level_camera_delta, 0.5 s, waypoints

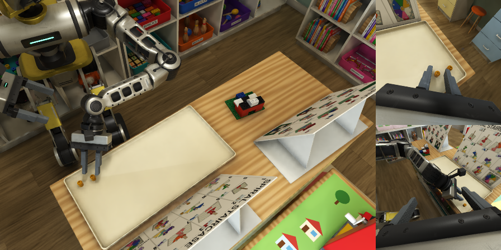R -376 664 496, 82 57 5, 19 -19 -96, 110. L -272 847 379, -6 69 -72, -100 0 8, 29. Camera 902, 3 83 55, 100 -4 0

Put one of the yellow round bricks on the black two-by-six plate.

R500500500 L497528495501499500500
